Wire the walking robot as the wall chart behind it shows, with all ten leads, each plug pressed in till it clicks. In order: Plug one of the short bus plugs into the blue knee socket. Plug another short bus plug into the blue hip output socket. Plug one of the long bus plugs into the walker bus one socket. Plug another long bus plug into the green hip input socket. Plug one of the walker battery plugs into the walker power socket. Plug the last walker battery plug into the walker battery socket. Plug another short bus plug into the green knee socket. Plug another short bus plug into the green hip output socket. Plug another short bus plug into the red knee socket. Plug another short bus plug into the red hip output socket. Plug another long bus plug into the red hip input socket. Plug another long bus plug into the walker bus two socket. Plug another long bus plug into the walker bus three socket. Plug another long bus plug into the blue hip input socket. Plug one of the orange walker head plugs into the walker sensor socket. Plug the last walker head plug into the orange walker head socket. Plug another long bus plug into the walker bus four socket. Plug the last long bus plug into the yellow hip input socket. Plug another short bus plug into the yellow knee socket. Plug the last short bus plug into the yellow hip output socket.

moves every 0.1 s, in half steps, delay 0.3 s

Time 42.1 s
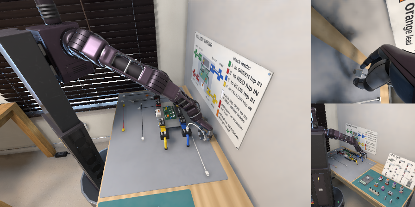C537 R554656371490590457594495467013t512521604i513558605m505537562r492534556l482533550e494568375

Rt500504500i500495500
Rt500504500i501495500
Ri501495500
Rt500504500i501494500
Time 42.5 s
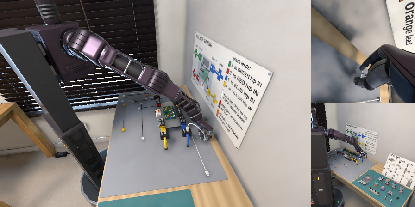C537 R554656371490590457594495467008t513524604i513554605m505536562r492534556l482533550e494568375

Rt500504500i500494500
Rt500501500i500496500
Rt501507498i501492497m500500499r500500499l500500499
Rt502515494i503485493m500500497r500500497l500500498
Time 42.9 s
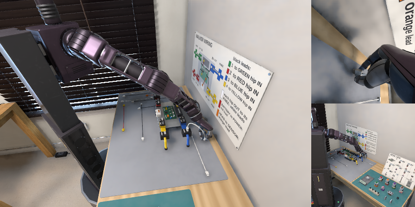C537 R554656371490590457594495467002t513528605i514549606m505536562r492534556l482533550e494568375

Rt503521491i504481490l501500498
Ri503483491m500500497r500500498l501500498
Rt503521492i503482492m500500497r500500498l501500498
Rt503520492r500500498
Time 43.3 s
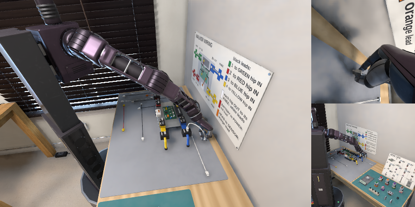C537 R554656371490590457594495467000t512529604i514545605m505537560r492534554l482533549e494568375

Rm500500497r500500498l500500498
hold
Rt502510497i501490496m500500499
Rt501500500i501500500m500500502r500500501l500500501
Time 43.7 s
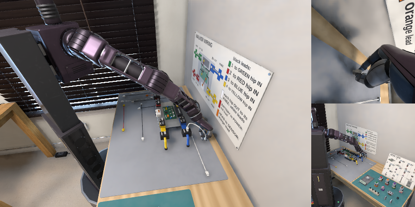C537 R554656371490590457594495467000t511530604i514546605m505537557r492534551l483533546e494568375

Rt500498500i500502500m500500502
Rt500496500i500504500
Rt500491500i499511500m500500501r500500501l500500501
Rt501492500m500500502r500500502l500500501
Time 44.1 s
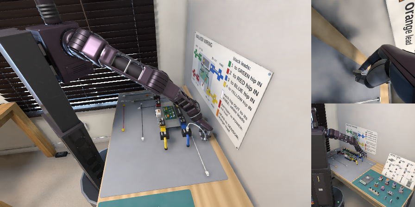C537 R554656371490590457594495467001t511528604i514547606m505537557r492534551l482533546e494568375

Rt501496500i499507500l500500501
Rm500500502r500500502l500500501
Rm500500502l500500501
Rm500500502r500500502l500500501
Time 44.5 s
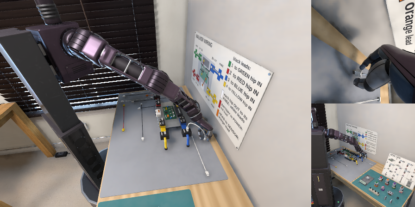C537 R554656371490590457594495467013t512520604i513557606m505537559r492534553l482533547e494568375

R499494502m500500502l500500501
R500488506l500500501e507488502
R501476510l501500501
R502466514
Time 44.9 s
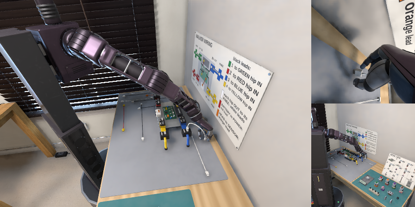C537 R554656371490590457594495467014t512520604i513558606m505537561r492534555l482533549e494568375

R500464515
R501470512
R500480508
hold
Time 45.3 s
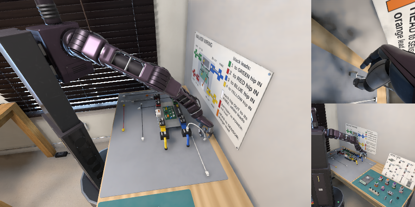C537 R555651373490590457594495467014t512520604i513558606m505537562r492534555l482533550e496565374

hold
hold
hold
hold
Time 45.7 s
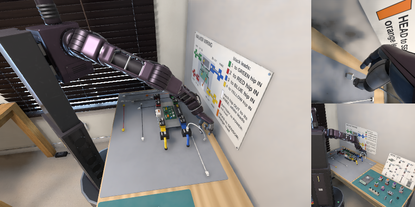C537 R555648375490590457594495467014t512520604i513558606m505537562r492534555l483533550e497562373

hold
hold
hold
R496500501498496499500
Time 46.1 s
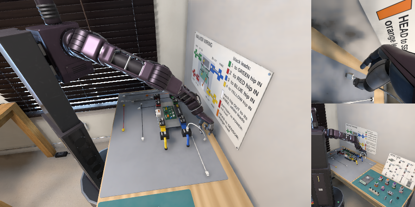C537 R555648375490590457594495467014t512520604i513558606m505537562r492534555l483533550e497562373

R494500502495492497500
R492502502495486495500
R492502502494484493500
R492502502492484494500
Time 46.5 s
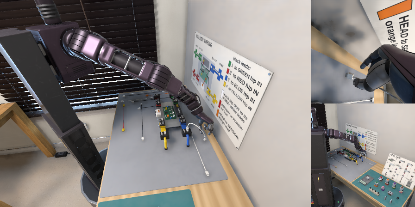C537 R554648375492589455595494470014t512520604i513558606m505537562r492534555l483533550e497562372

R494502500495488495500
hold
hold
R499498502
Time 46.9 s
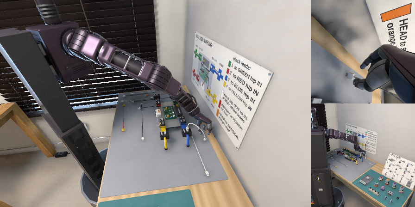C537 R554649375499587451597489479014t512520604i513558606m505537562r492534555l483533550e496562371

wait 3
R499504498500502500500
R500510494500504500500
R499518490501506502500
R499522488501506502500
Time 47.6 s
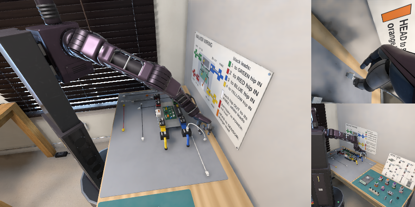C537 R554649375500587451597489480014t512520604i513558606m505537562r492534555l483533550e496562371

R497522488
R497520490500502500500
R498514494
R499510496
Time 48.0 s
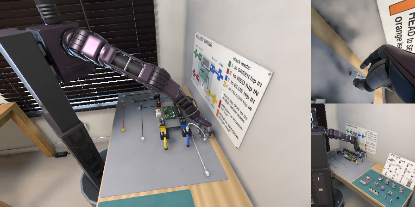C537 R554653373497587451597490477014t512520604i513558606m505537562r492534555l483533550e495565373

hold
hold
hold
Rt500504500i500494500
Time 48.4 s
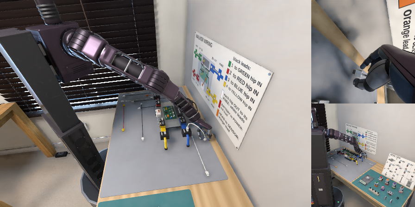C537 R554656371497587451597490476014t512520604i513558606m505537562r492534555l483533550e494568375

hold
Rt500504500i500494500
Rt500503500i500494500
Rt501503500i501494500
Rt500503500i501493499
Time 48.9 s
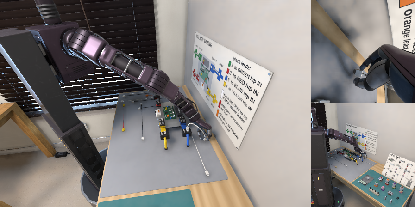C537 R554656371497587451597490477009t512523604i513554606m505537562r492534555l483533550e494568375

Rt500504500i501493499
Rt500501500i500498499
Rt501509497i501492497m500500499r500500499
Rt502517494i503485493m500500497r500500497l500500498
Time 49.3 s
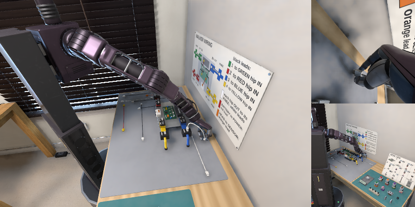C537 R554656371497587451597490477003t512526604i514547606m505537562r492534555l483533550e494568375

Rt503521492i504481491
Rt503519492m500500497l500500498
Rm500500497r500500498l500500498
Rt505519493r500500498
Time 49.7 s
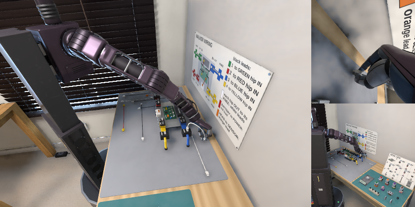C537 R554656371497587451597490477000t512528604i514545605m505537561r492534554l483533549e494568375

Rm500500497r500500498l500500498
Rr500500498
hold
Rt504515495i502487495m500500499r500500499l500500499
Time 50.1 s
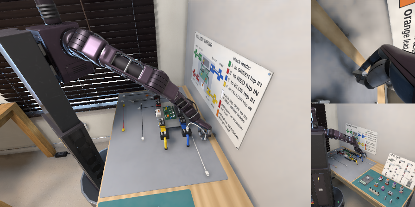C537 R554656371497587451597490477000t511529604i514544605m505537557r492534551l482533546e494568375

Rt502505499i501495499
Rt500499500i500501500m500500501r500500501l500500501
Rt500497500i500503500l500500501
Rt500496499i499505499
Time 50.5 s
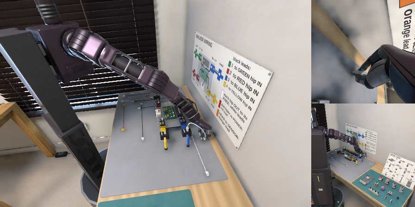C537 R554656371497587451597490477000t511528604i514544605m505537555r492534550l482533545e494568375

Rt501492500i499512500m500499502r500500502l500500501
Rt502495500m500499503r500500503l500500503
Rm500499503
Ri500502500m500499503r499500503l500500503
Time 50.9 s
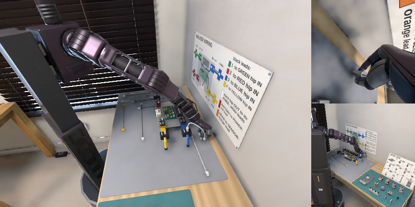C537 R554656371497587451597490477004t511525604i514547605m505537556r492534551l482533546e494568375

R499492504m500500502
R498482509t500500501m500500502
R497470513m500501501
R498464515m500501501
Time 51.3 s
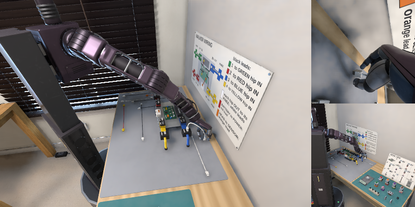C537 R554656371497587451597490477013t512520604i513558605m505535560r492533554l482533549e494568375

R500466516m500501501
R501476512
R500488506
R499494502
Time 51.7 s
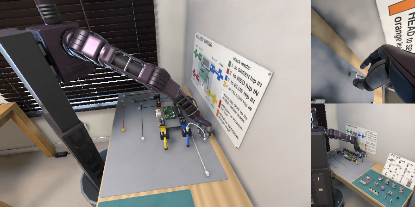C537 R554651374497587451597490477014t512520605i513558605m505536561r491533555l482533550e496564372

hold
hold
hold
hold
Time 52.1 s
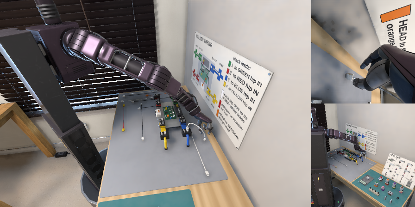C537 R554648375497587451597490477014t512520605i513558605m506536562r491533555l482533550e496562371

hold
hold
hold
hold
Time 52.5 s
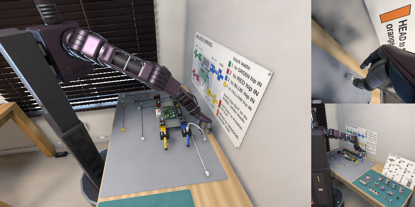C537 R554648375497587451597490477014t512520605i513558605m506536562r491533555l482533550e496562371

hold
hold
hold
R498498499505500503500
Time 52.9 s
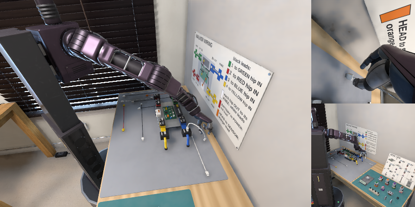C537 R554648375497587451597490477014t512520605i513558605m506536562r491533555l482533550e496562371

R499498498508502506500
R502498493514504513500
R506498490519506518500
R507498488522508519500
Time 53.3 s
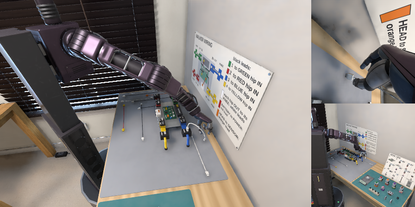C537 R554648375497588452597491476014t512520605i513558605m506536562r491533555l482533550e496562371

R505498488522508519500
R504498493518506514500
R503498497513502509500
hold
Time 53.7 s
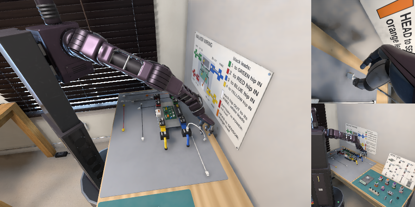C537 R555648373485592463596504472014t512520605i513558605m506536562r491533555l482533550e496560369

R498498501
hold
hold
hold
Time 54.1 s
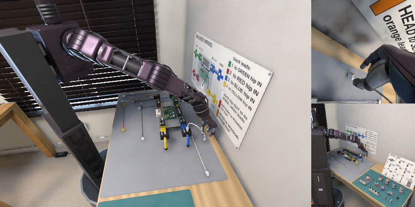C537 R556648373477593473595515471014t512520605i513558605m506536562r491533555l482533550e496560368

R496500501495500497500
R493502504488498493500
R490504509480494487500
R488506509476492481500
R490508509474492480500e500514523
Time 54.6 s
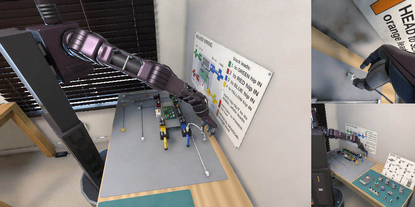C537 R556649372478593471595513471014t512520605i513558605m506536562r491533555l482533550e496560368

R491510505476494481500
R492514502484496488500
R494520493490498492500
R495522489
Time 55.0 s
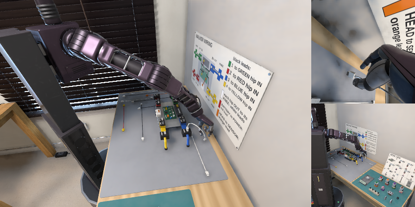C537 R554650374493588453597495475014t512520605i513558605m506536562r491533555l482533550e496563372

R497520490
R498516492
R497510497
R498504499
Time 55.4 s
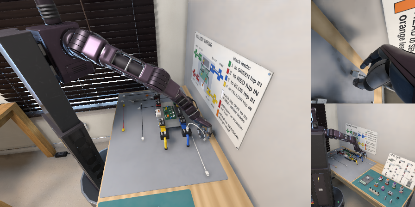C537 R554654372496586449597491477014t512520605i513558605m506536562r491533555l482533550e495566375

hold
hold
hold
Rt500506500i500496500
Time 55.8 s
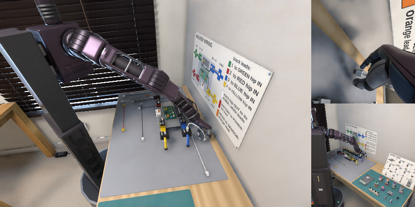C537 R554656371496586449597491477014t512520605i513558605m506536562r491533555l482533550e494568376

hold
Rt500506500i500496500
Rt500506500i500496500
Rt500506500i500496500
Rt500506499i500495500
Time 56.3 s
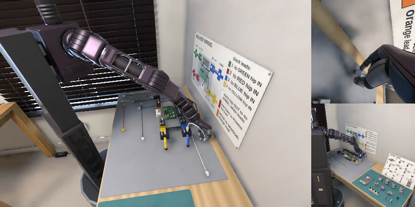C537 R554656371496586449597491477007t512526605i513554605m506536562r491533555l482533550e494568376

Rt501505498i501495499
Rt501512495i502489495m500500498r500501498l501500498
Rt502518492i503483492m500500497r500500497
Rt502518492i503483493
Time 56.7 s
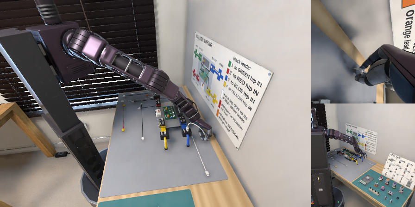C537 R554656371496586449597491477001t512531605i513551606m506537562r491533555l482533550e494568376

Rt503518492m500500497r500500498l500500498
Rr500500498
Ri502483492m500500497r500500498l500500498
Rt503518492i501482492r500500498l501501498
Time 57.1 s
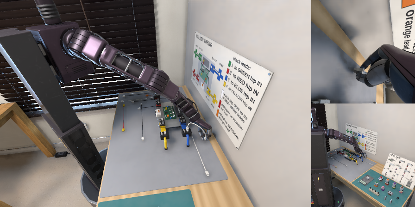C537 R554656371496586449597491477000t512533603i514549604m506537559r491533552l482533548e494568376

hold
Rt504517493m500500498r500501498l500501498
hold
hold
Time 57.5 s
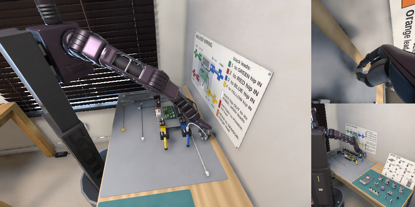C537 R554656371496586449597491477000t510534603i520547604m506537556r492533550l482534545e494568376

Ri496486493m500501498r500501499l500501499
hold
R498494501
R498488501t507514494i493490495r500501499
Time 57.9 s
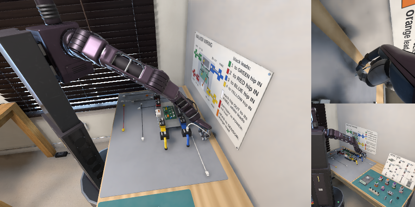C537 R554656371496586449597491477000t507537602i522544604m506537554r492535548l482535543e494568376

R498476501
R496466501
R498466501i500485493
R498474501
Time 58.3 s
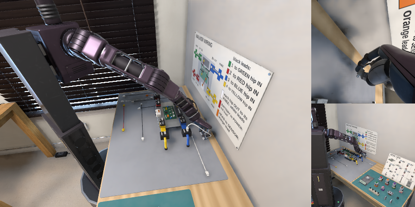C537 R554655371496586449597490477000t504540600i519544604m506538553r492536547l482535543e495567375

R499484502
hold
R498498501
hold
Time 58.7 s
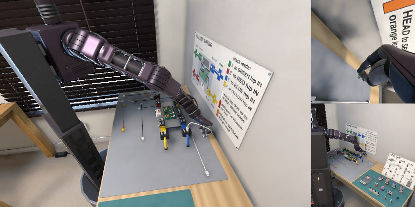C537 R554649371496586449597490477000t501538601i516543603m506538553r492536547l482535543e496562371

hold
Rt513513496i501488494
Rt512510498i500491496
Rt512509498i500493497
Rt513509499i501494498
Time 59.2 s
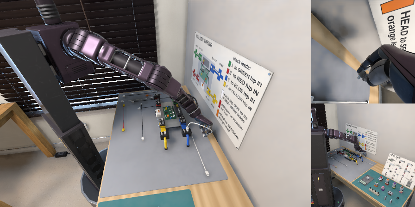C537 R554649371496586449597491477000t501538601i515543603m506538553r492536547l482535543e496562371

Rt513508499i501494498
Ri501494498
hold
Rt512509498
